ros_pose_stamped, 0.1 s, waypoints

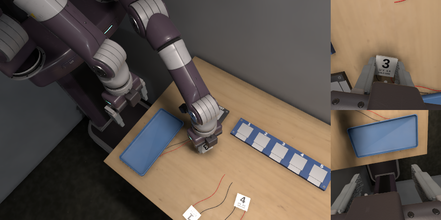R 402 -102 199, 0 0 -100, 0 -100 0, 94. L 607 -17 30, 9 -3 -100, -39 -92 0, 39. Camera 732 -261 806, -36 31 -88, 78 61 -10
right_pose: {position: {x: 0.4016, y: -0.1018, z: 0.1989}, orientation: {x: -1.000, y: 0.000, z: 0.001, w: 0.000}}
right_gripper: {position: 0.0940}
left_pose: {position: {x: 0.6071, y: -0.0173, z: 0.0301}, orientation: {x: 0.978, y: -0.201, z: 0.046, w: 0.007}}
left_gripper: {position: 0.0392}

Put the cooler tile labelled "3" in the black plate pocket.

right_pose: {position: {x: 0.4013, y: -0.1020, z: 0.1990}, orientation: {x: -1.000, y: 0.000, z: 0.000, w: 0.000}}
left_pose: {position: {x: 0.6012, y: -0.0100, z: 0.0618}, orientation: {x: 0.997, y: -0.056, z: 0.047, w: 0.001}}
left_gripper: {position: 0.0350}
